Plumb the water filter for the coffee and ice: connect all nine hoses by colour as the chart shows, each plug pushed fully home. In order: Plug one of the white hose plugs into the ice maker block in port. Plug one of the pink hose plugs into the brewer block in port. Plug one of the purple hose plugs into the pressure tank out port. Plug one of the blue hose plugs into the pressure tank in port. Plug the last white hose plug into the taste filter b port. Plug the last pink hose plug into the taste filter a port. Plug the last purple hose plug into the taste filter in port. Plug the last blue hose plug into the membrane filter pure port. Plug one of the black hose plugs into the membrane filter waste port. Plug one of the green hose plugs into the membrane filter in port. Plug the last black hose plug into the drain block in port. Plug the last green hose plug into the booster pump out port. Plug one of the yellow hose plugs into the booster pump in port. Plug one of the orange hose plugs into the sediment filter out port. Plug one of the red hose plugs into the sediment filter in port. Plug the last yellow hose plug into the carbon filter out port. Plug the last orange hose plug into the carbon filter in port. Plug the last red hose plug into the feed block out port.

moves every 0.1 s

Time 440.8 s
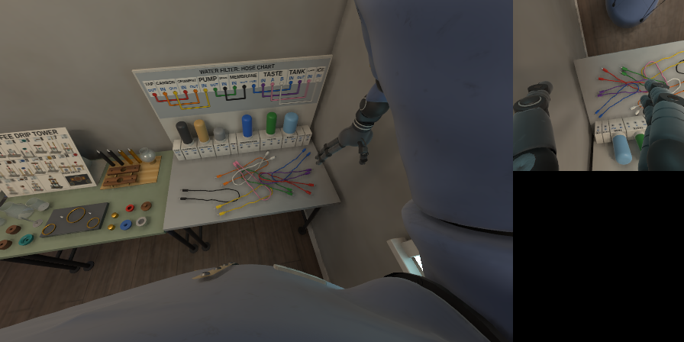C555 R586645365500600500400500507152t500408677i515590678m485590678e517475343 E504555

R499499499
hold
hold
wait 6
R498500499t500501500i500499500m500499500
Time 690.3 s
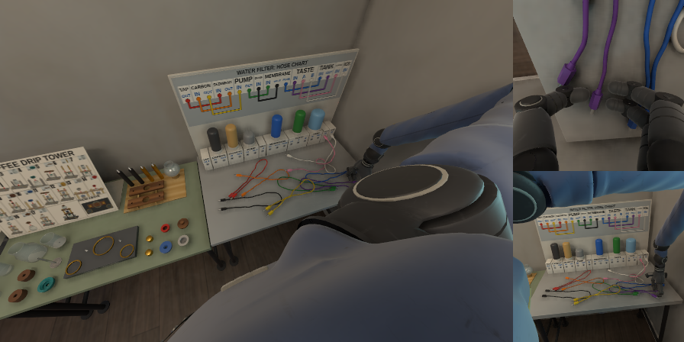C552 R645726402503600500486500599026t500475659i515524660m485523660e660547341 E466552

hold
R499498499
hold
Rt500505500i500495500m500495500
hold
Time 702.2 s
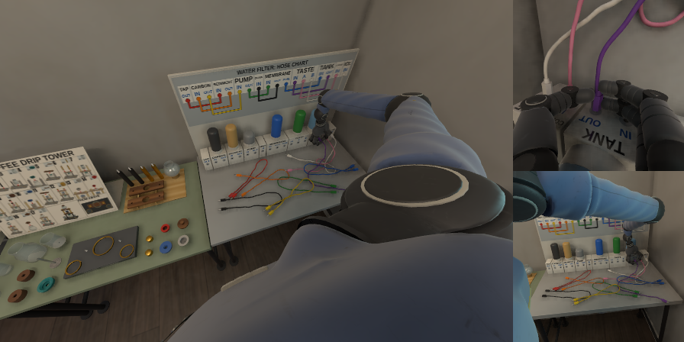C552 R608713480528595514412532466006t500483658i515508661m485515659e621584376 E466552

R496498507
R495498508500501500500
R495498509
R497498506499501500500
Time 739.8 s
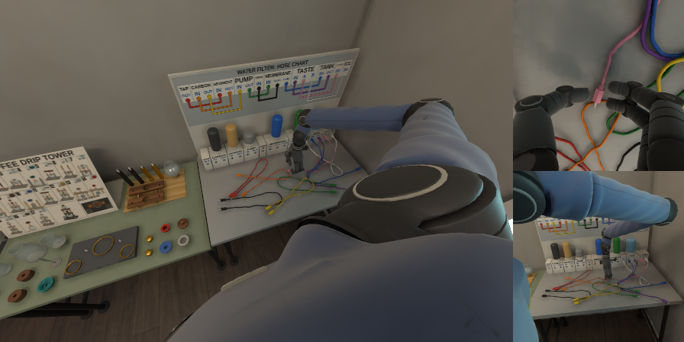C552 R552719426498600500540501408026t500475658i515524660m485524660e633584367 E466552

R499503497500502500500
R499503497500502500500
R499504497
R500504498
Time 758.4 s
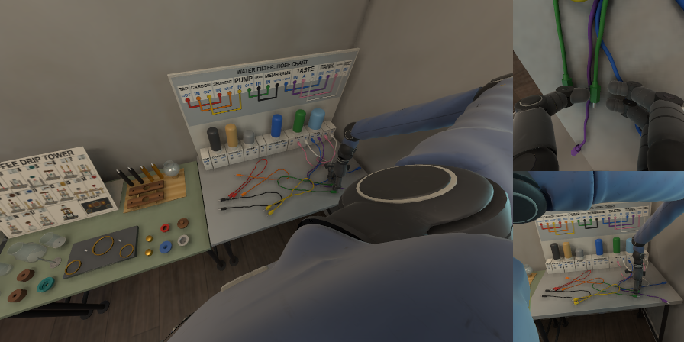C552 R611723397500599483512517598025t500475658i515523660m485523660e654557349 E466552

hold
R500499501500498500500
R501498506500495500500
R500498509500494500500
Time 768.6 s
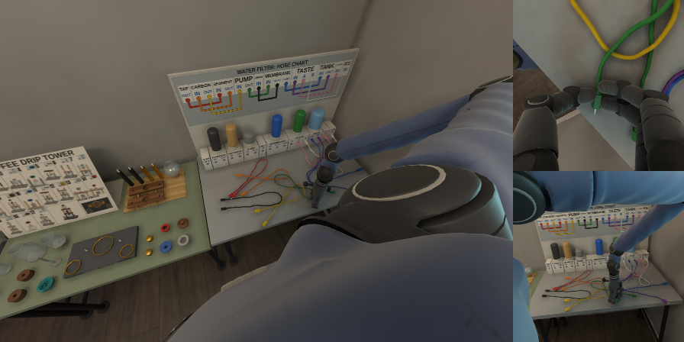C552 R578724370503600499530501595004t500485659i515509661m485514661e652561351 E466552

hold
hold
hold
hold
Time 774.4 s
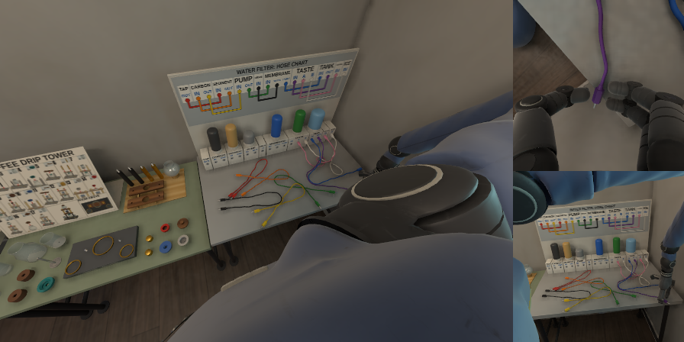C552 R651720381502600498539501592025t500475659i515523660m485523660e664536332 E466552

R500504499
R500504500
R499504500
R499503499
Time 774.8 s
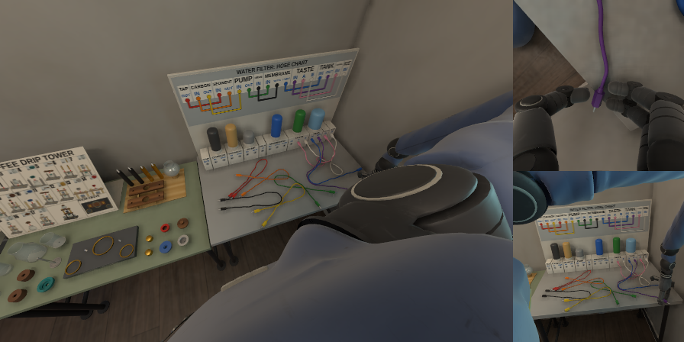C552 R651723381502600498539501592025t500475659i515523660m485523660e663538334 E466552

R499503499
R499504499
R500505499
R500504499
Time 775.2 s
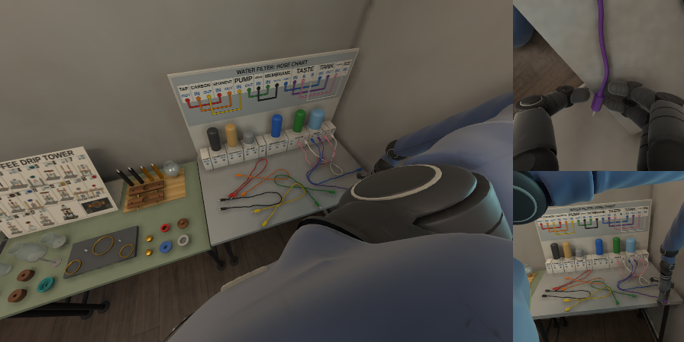C552 R651725382502600498539501592025t500475659i515523659m485523660e663539335 E466552

R500498499i500500501
hold
hold
hold
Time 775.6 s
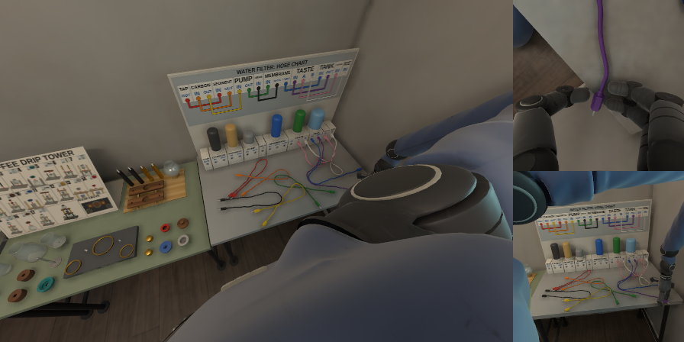C552 R651725382502600499539501592025t500475659i515523660m485523660e663539335 E466552

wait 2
Rt500505500i500496501m500495500
R500500498
Rt500505500i500495501m500495500
Rt500503500i500495501m500495500
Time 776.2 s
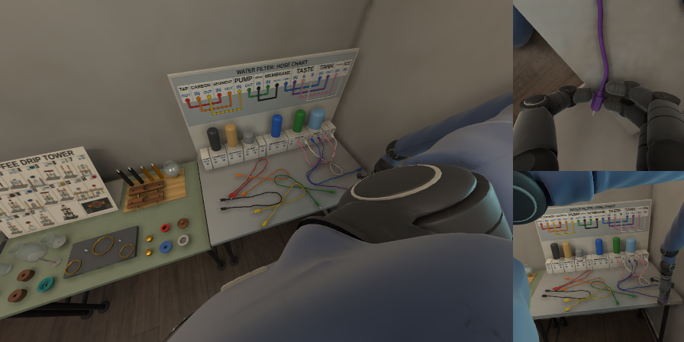C552 R651725382502600499539500592016t500480659i515519660m485519660e663539335 E466552

R499501498t500503500i500495500m500495500
Rt500503500i500495500m500495500
Rt500498500i500495501m500500499
hold
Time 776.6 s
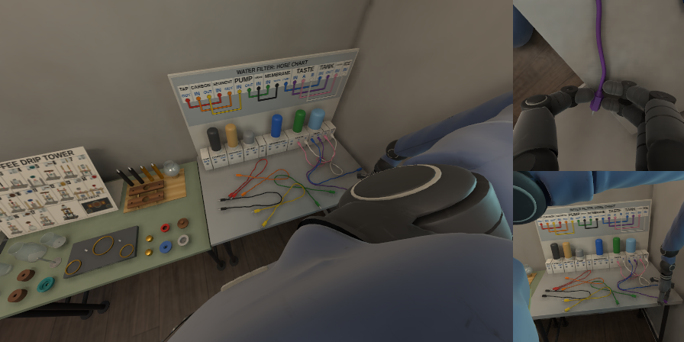C552 R651725382502600499539500592011t500481659i515515660m485516660e663539335 E466552

Ri500495500m500501500
Ri500495500
hold
Ri500496500
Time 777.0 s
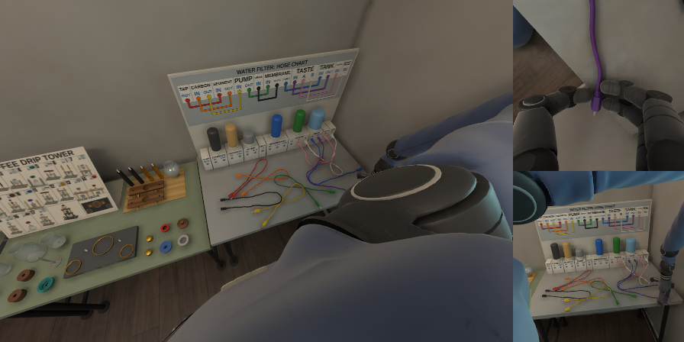C552 R651725382502600499539500592012t500479658i515511660m485517660e663539335 E466552

Ri500496500
Ri500496500
Ri500496501
Ri500496500
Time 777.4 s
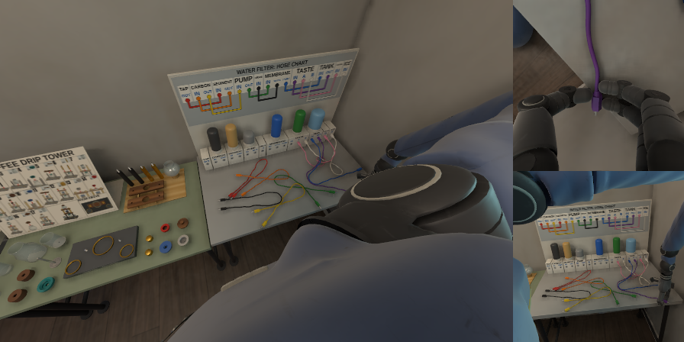C552 R651725382502600499539500592011t500479658i515509660m485517660e663539335 E466552

Ri500495500
R500502498
Ri500499500
R499501498t500506498i500498498m500496498
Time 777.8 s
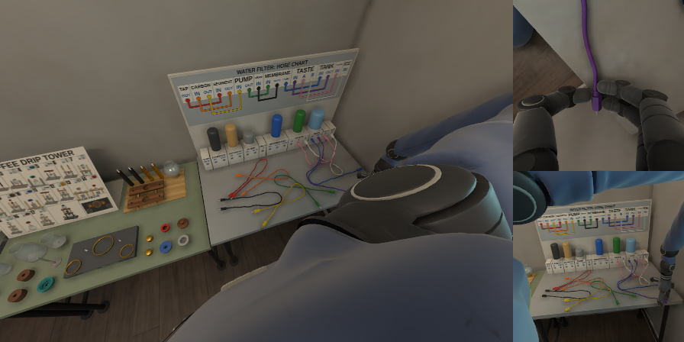C552 R651725382502600499539500592010t500479658i515507660m485517660e663539335 E466552

Rt500511495i500493496m500492496
Rt500516492i500489494m500488494
hold
hold
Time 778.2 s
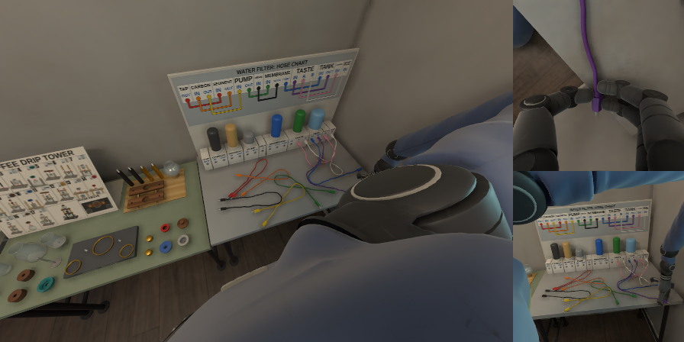C552 R651726382502600499539501592007t500482658i515506658m485515659e663539335 E466552

R498486500500497499500m500489495
R495471503500493500500t500514493
R487458508498486500500t500511495i500491496m500491496
R480451512497480500500m500490496
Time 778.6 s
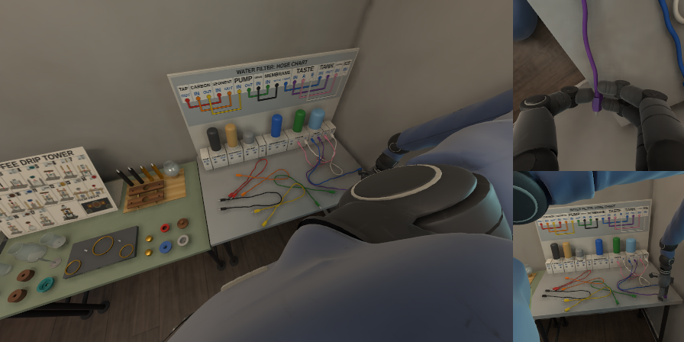C552 R648715383503600498528501596006t500482658i515507659m485515659e664532331 E466552

R475450516497476500500t500513493i500489495m500489495
R472449519496473499500t500515491i500488493m500488494
R471451519496472499500e499496500
R471453520497471500500m500487494e499499501
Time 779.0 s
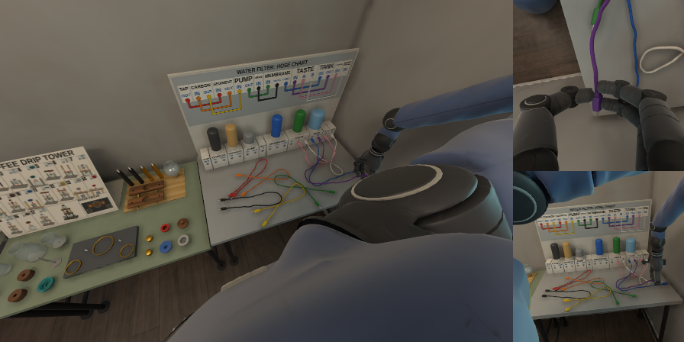C552 R637693392505600495489505599006t500482658i515506660m485515660e665525327 E466552

R466460523499470501500e498504505
R460470527500469502500
R455483531499469500500
R451494533499471497500
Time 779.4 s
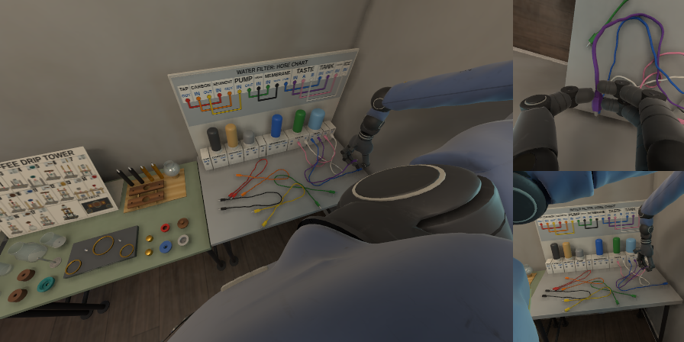C552 R620680404505600497445505583006t500482658i515506660m485515660e664529332 E466552

R450500534499472495500
R450503533499471495500
R452508531499472493500
R454514529499472491500
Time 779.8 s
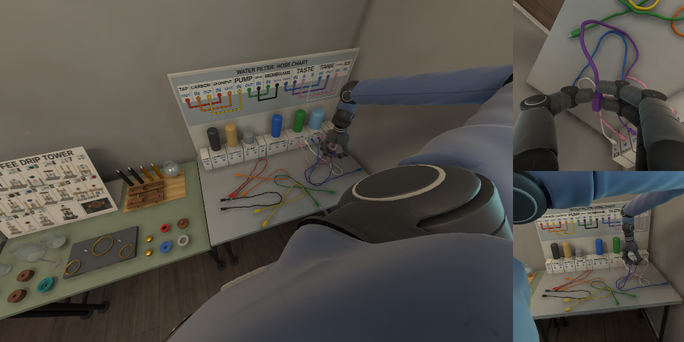C552 R599682418513599500415512552006t500482658i515506660m485515660e655549348 E466552

R455521529498472491500
R455525529499472492500e461552538
R456526528500472493500
R456526529502472495500
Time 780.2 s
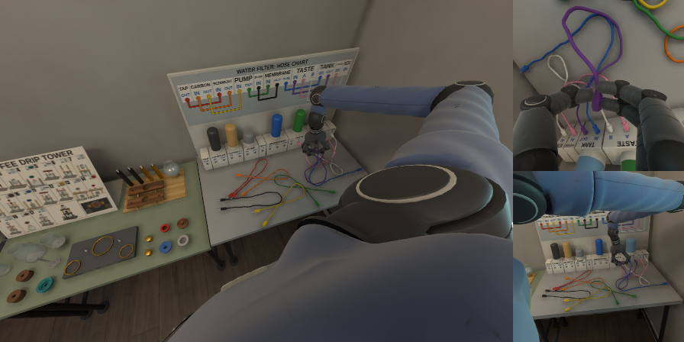C552 R580692432523597506403522511006t500482658i515506660m485515660e640571363 E466552

R459528530502474496500
R464527533503477496500
R471528537503483496500
R480527538503490497500
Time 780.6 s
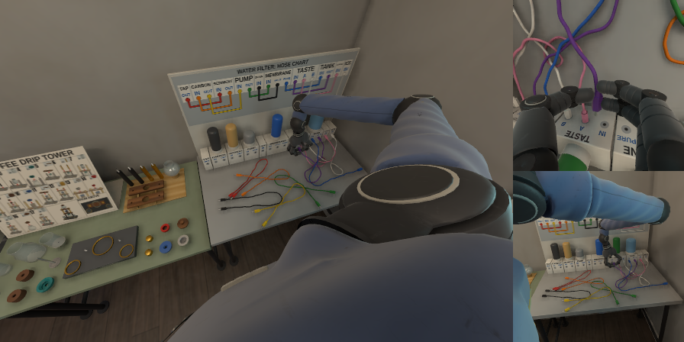C552 R564705448525596515406528478006t500482658i515506660m485515660e625585373 E466552

R487522531503495498500
R493515521
R497506511
hold
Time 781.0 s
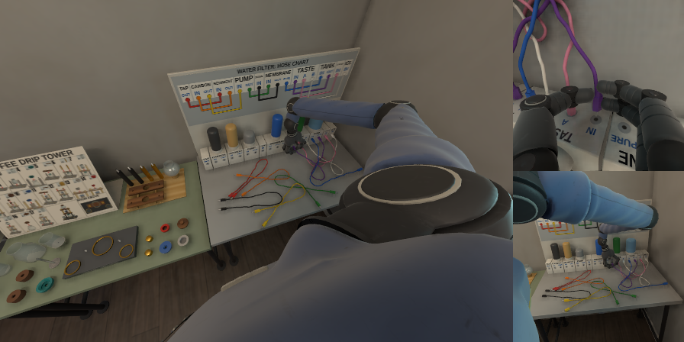C552 R560712457526595518408530474006t500482658i515506660m485515660e616591376 E466552

R500498499t500514492i500489494m500488494
Rt500511495i500492496m500491496
hold
R500498502499498499500t500511494
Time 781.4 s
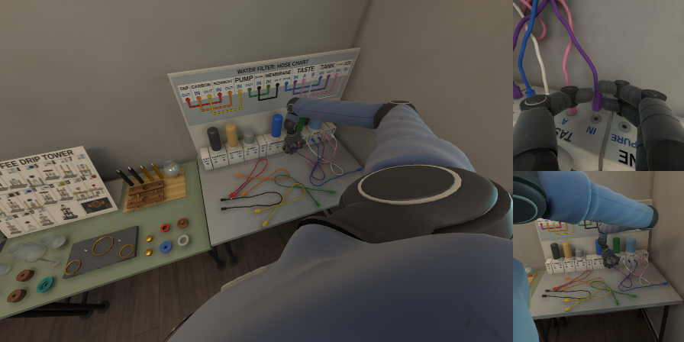C552 R560712458526595519408530475006t500482659i515506660m485515660e617591376 E466552

R500497504498497498500i500491495
R499497504498497499500
R499497503
R499498503499500499500
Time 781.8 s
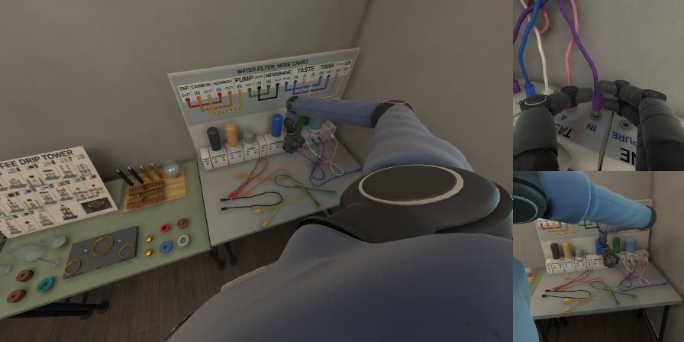C552 R560712460526595517410531470006t500482659i515506660m485515660e615592377 E466552

R498498504
R497498504
R498498505t500512494m500490496
R498498506t500514493i500489494m500489495
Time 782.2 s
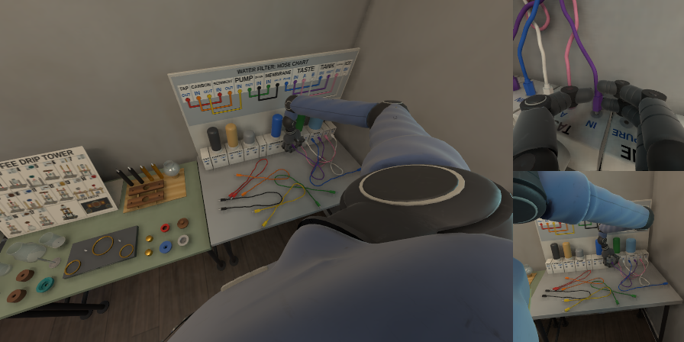C552 R560712463527595517410531470006t500482659i515506660m485515660e612593379 E466552

R497498506500501500500t500515491i500488493m500488494
R497498505500502500500t500516491m500487494
R497497507500502500500i500487492
R496497508
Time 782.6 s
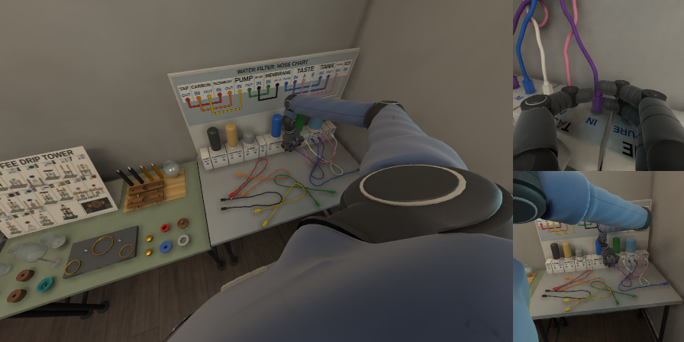C552 R559712464528595516409531471006t500482659i515507660m485515660e610593380 E466552

R496497509500501500500
R497498507
R497498506500501500500
hold
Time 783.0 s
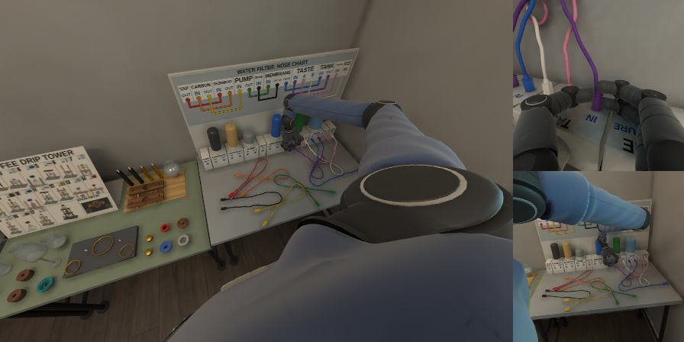C552 R558712466528595515409531472006t500482659i515506660m485515660e608594382 E466552

hold
R499498501t500515491i500488493
R501498498t500508495i500497496m500494497
R501499497t500499499i500510499m500503499
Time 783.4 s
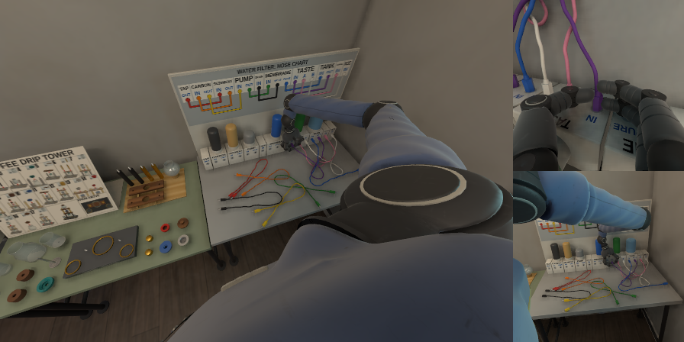C552 R559712465528595516409531472006t500482659i515506660m485515660e609593381 E466552

Rt500493501i500516500m500508500
Rt500493501i500515500m500509500
R499497498t500493501m500507501
R500496497t500497499i500504500m500503500
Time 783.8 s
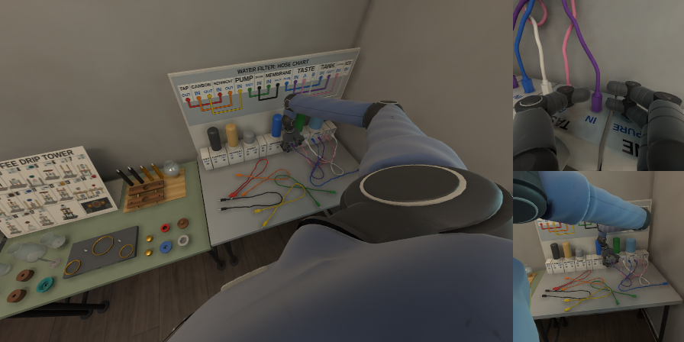C552 R559712464528595515409531472026t500475660i515523660m485523660e609593380 E466552

R500495496t500500499e499497501
R499486490m500499500e503486503
R499475481500501500500e509475503
R506472467500504501500e521465498
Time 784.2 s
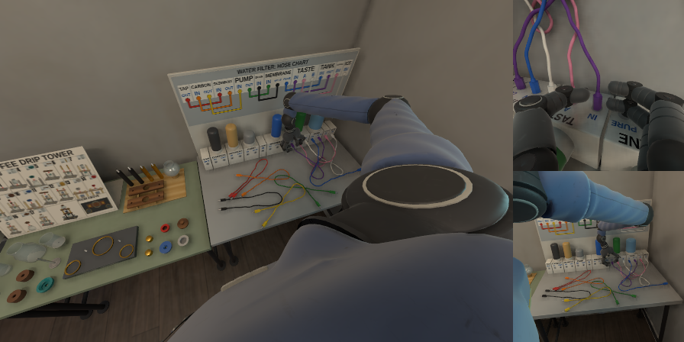C552 R559707460528595515409531473026t500475658i515524660m485524660e612587380 E466552

R518475456499507502500e530468490
R536484460499512503500e536478481
R550492471498517504500e535484478
R557496479498520505500e535483476
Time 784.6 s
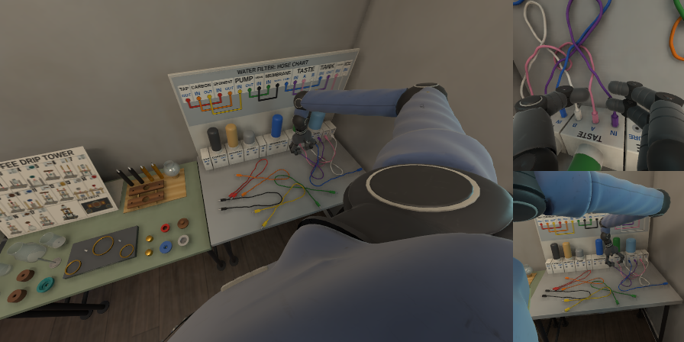C552 R573700445526596510405528489026t500475659i515524660m485523660e628575373 E466552

R559498484499521505500e533481476
R560498484500521505500
R559497484500520505500
R559497483501519505500
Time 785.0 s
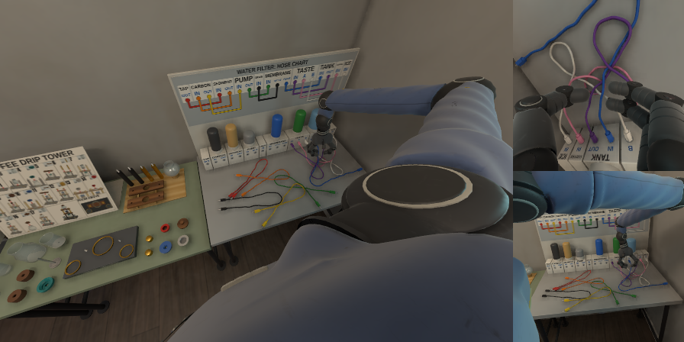C552 R599700437521598502404520520026t500475659i515524660m485523660e643565361 E466552

R559497484501519504500
R559497484502520504500
R558498484502520505500
R558498484502519505500
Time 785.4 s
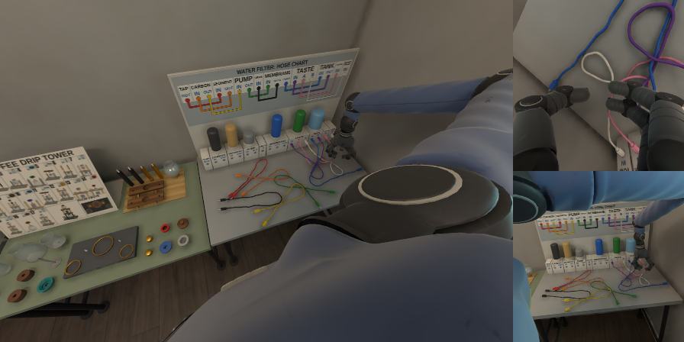C552 R625700431515599499414514548026t500475659i515524660m485523660e654554350 E466552

R559498484503519504500
R560499483504520503500
R555503484504520503500
R540521488504519503500
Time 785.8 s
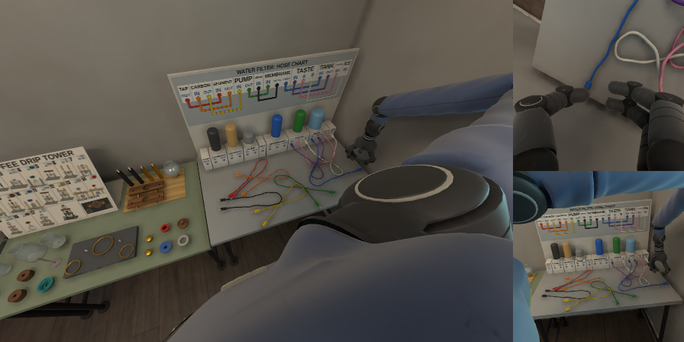C552 R651702425510600500432507573026t500475659i515524660m485523660e660545341 E466552

R521538493504516503500
R507537497503510502500
R501527499502505501500
R499513499
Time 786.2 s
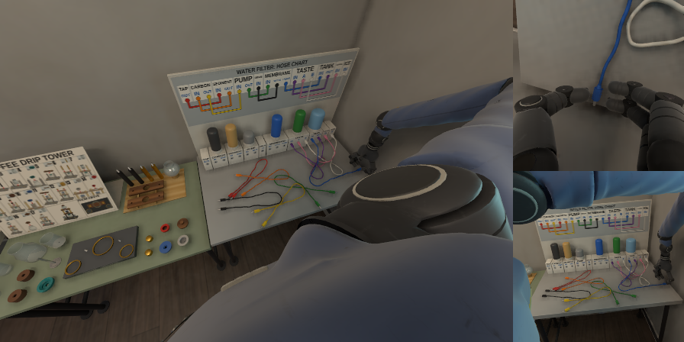C552 R656717423506600501446502584026t500475659i515524660m485523660e657550344 E466552

hold
R499498497
hold
hold
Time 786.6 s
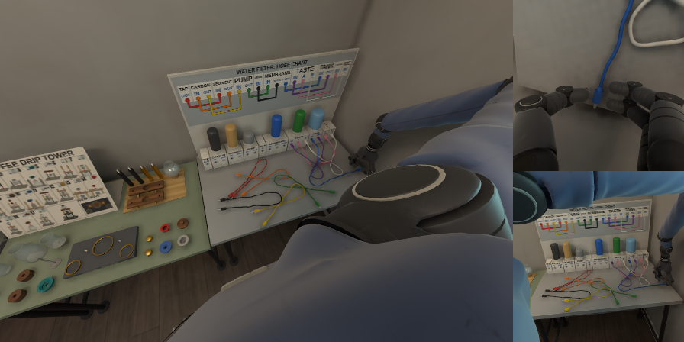C552 R657718423506600502446502584026t500475659i515524660m485523660e657550344 E466552

hold
R499499500
hold
hold
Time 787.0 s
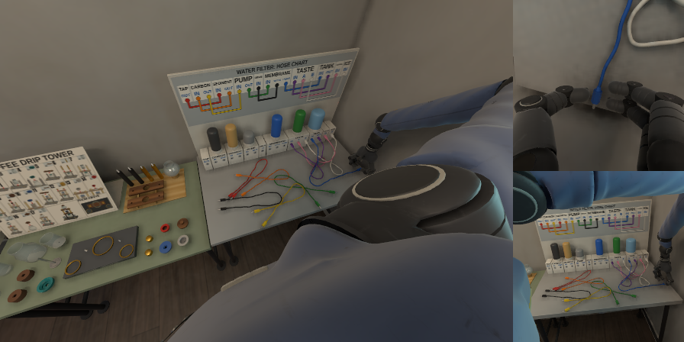C552 R656718423506600502446502584026t500475659i515524660m485523660e657551344 E466552

hold
R500499499
R502501500501499499500
R502502501501498498500
R502502501501498498500
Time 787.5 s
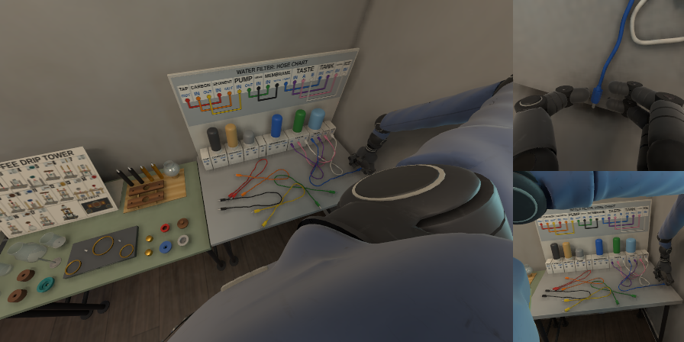C552 R657720424508600503444502583026t500475659i515524660m485523660e657551345 E466552

R502502500501499498500
R503502500501499498500
R502503500
R500503499
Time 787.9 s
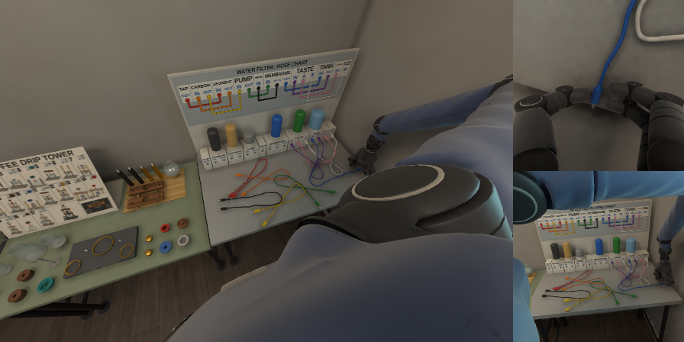C552 R658721424510599504443502582026t500475659i515524660m485523660e656552346 E466552

R500503499
R500504499
R500504498
R499504498
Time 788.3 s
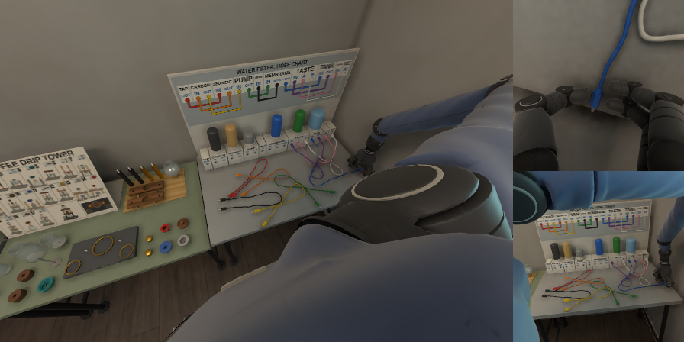C552 R658724424510599504443502582026t500475659i515524660m485523660e656554346 E466552

R499504498
R499504499
R500498499
hold
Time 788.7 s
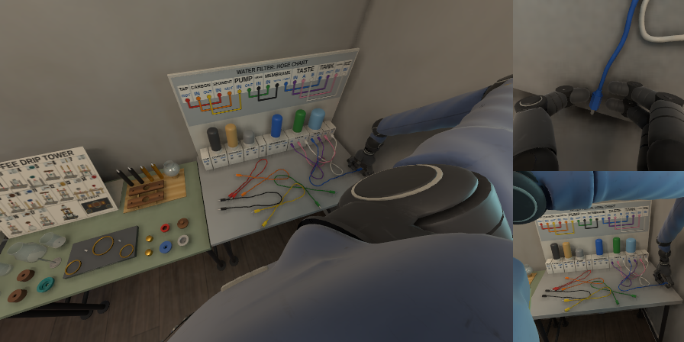C552 R658725424510599504443502582026t500475659i515524660m485523660e655555347 E466552

Ri500500501
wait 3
Rt500502500i500498500m500499500
Rt500505500i500495500m500495500
hold
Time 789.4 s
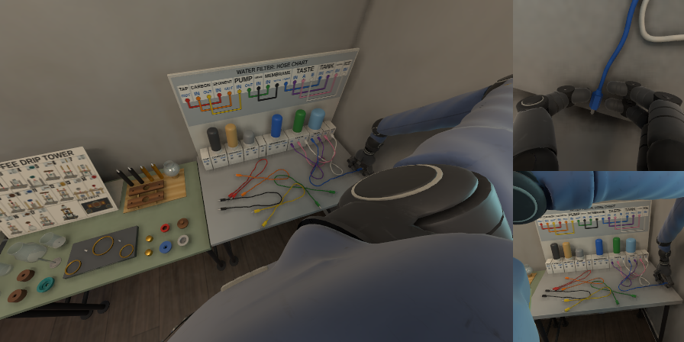C552 R658725424510599504443502582020t500478659i515521660m485521660e655555347 E466552

Rt500504500i500495500m500495500
Rt500503500i500495500m500495500
Rt500503500i500495500m500495500
Rt500503500i500495500m500495500
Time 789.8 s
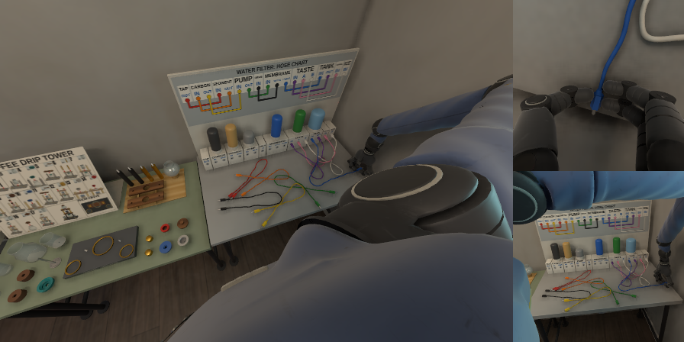C552 R658725424510599504443502582011t500481659i515515660m485515660e655555347 E466552

Rt500501500i500495500m500495500
Rt500499500i500495500m500501500
R500500498i500495500m500501500
R500501498i500494499
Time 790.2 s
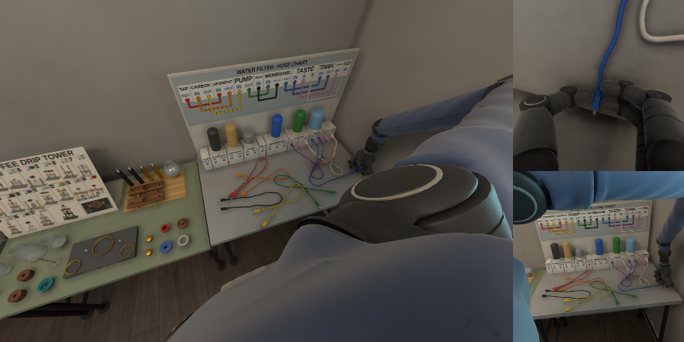C552 R658725424510599504443502582010t500480659i515511660m485515660e655555347 E466552

Ri500495500
Ri500495500
R500501499i500495500
Ri500495500
